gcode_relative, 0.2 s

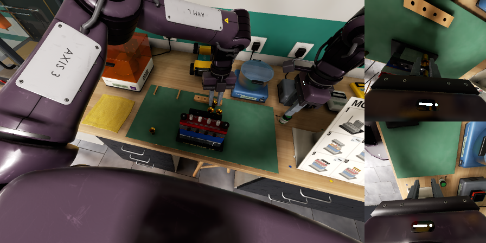R 490 -261 956, 0 0 -100, 100 0 0, 30. L 512 -21 886, -22 -6 -97, 28 -96 0, 21. Base. Camera 122 14 1354, 50 13 -86, 24 -97 0

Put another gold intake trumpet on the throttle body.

T2 G91 G1 X-8.2 Y5.6 Z34.5 A-0.1 B0.3 C10.1 S0.0
